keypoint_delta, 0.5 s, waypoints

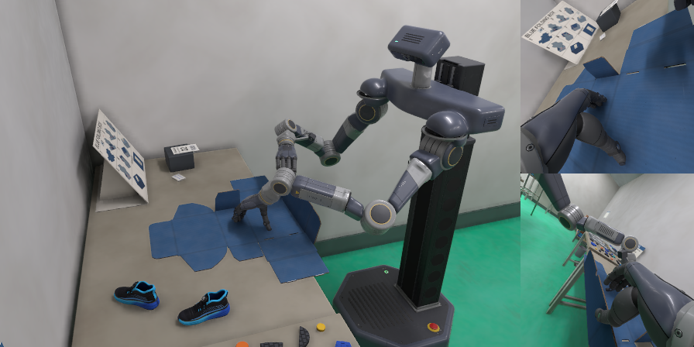R 99 735 1369, -1 87 -49, -2 -49 -87, 49, tips 14 14 124, 21 78 125, 4 78 125, -12 78 122, -27 80 109. L -38 822 1229, -4 100 2, 83 5 -55, 96, tips 15 13 121, 21 -106 124, 4 -105 125, -13 -107 122, -28 -104 102. Base. Camera 816, -1 46 89, 100 2 0

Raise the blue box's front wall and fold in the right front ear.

R428502464499503522499521527t499507500i500500500r500500500l500500500 L501512498505498500504501500t501504499i500500500m501497501 B500500500
